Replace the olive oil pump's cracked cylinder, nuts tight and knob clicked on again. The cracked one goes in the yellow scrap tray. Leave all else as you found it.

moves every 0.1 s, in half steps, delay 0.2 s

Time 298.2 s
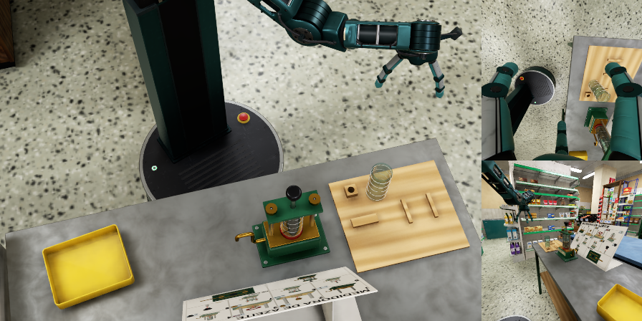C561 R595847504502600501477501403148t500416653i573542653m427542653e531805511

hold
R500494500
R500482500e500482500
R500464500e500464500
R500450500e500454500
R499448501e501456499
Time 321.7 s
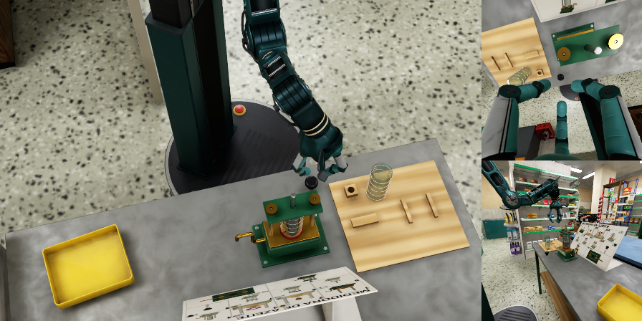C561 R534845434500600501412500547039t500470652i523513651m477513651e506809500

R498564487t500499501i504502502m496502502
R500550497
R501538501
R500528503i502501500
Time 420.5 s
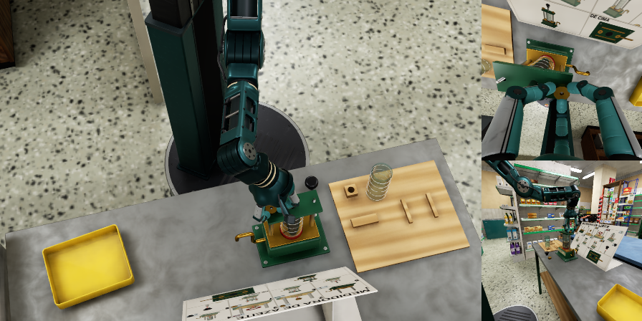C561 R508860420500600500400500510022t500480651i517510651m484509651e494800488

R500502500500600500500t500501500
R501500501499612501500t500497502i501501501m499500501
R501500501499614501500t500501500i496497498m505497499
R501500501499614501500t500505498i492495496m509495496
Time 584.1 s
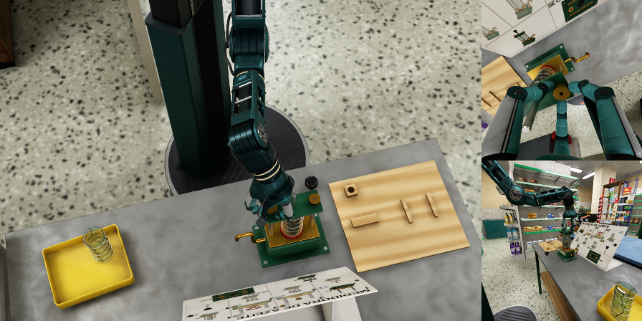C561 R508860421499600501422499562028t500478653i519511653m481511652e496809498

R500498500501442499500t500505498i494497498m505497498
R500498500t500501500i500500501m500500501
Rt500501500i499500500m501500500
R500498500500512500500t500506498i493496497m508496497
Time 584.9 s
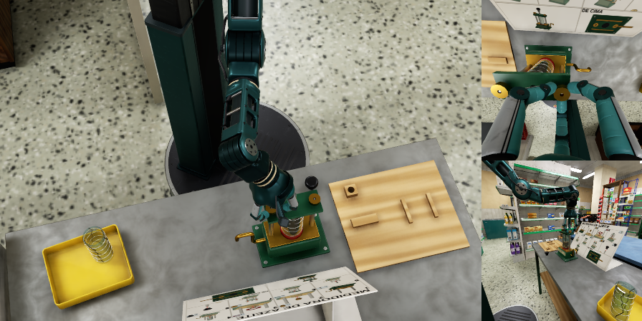C561 R508860420500600501406500535022t500482652i517510652m483510652e494802490

R501500501500614500500
R500498500499600501500t500510495i489494494m512493494
R500498500499558501500t500502499i497498499m503498499
R500500500499506501500t500499500i501500500m499500500
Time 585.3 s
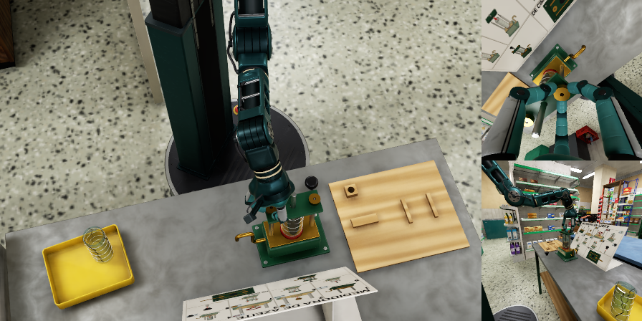C561 R508860420500600501461499592021t500482652i517510651m483510652e498810501

R500500503500448500500t500498500m499501500
R499500501500408500500t500498500i501501500m499501500
R500500500500390500500m498501500
R501500499500386500500m499500500
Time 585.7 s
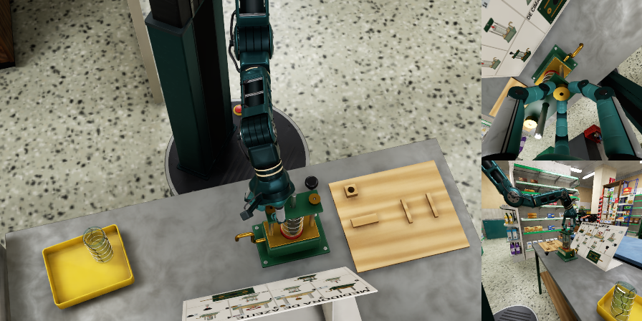C561 R508860420499600500444500583026t500478653i518511652m482511652e497810501

R500500500501386499500i500500499
R500498500501400499500t500503500i497498500m503498500
R500498500500442497500t500504498i495497498m505497498
Rt500509496i488493495m511493495
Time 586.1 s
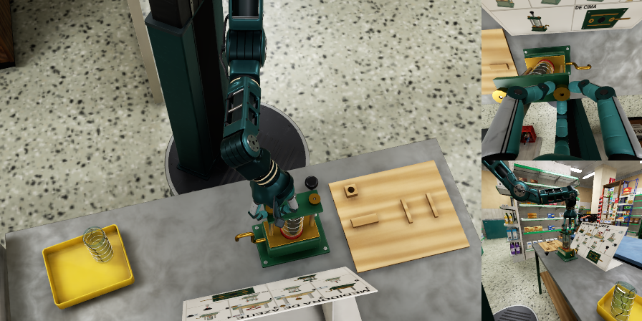C561 R508860420499600500404499526027t500479652i519511652m481511652e495804493

R500500500500498500500t500512494i486492492m514492492
R500498500501512501500t500509496i489493494m511494494
R500498500501554501500
R499498501500594500500
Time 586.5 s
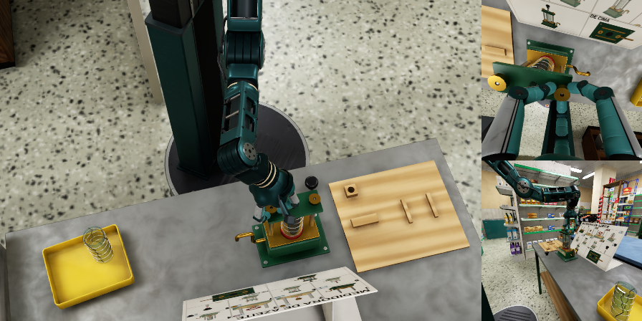C561 R508860420500600500401500513022t500481651i517510651m483510651e494801488

R499498501499610501500t500509496i489493494m512493494
R500498503499612501500t500511495i487492493m514492493
R500498503499614501500t500512495i485491492m515491492
R500498503497602500500t500508497i490494495m510494495
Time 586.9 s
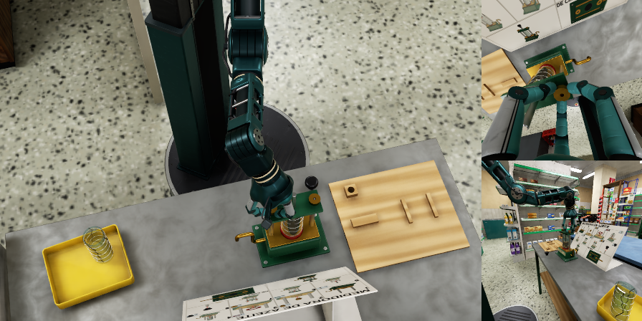C561 R508860420500600501435499576022t500481651i517510651m483510651e497809499

R501498501497558500500t500502499i498499499m502499499
R501498501499504501500t500499500i501500500m499500500
R500500503501448501500t500498500i501501500m499501500
R499500501501408501500
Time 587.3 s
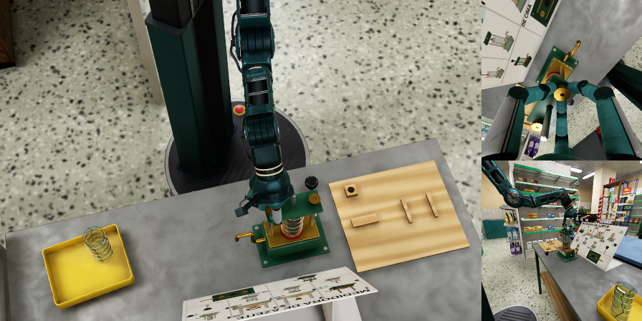C561 R508860420500600500475500597023t500481652i517510651m483510652e499811503

R497500500500390500500
R499498499499386499500
R501500499501386499500
R501500499501400499500t500499501i502501501m502499501
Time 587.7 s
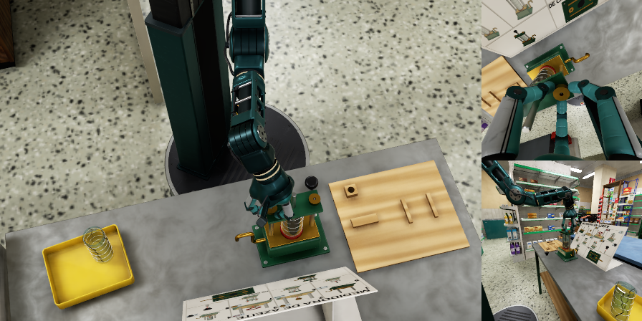C561 R508860420499600500416499553026t500478652i519511652m482510652e495807496

R500498500499442499500t500503499i497498499m503498499
Rt500508497i489494495m511494495
R500498500500498500500t500514494i482490491m517490490
R499498499500514500500t500509496i486492493m514492493
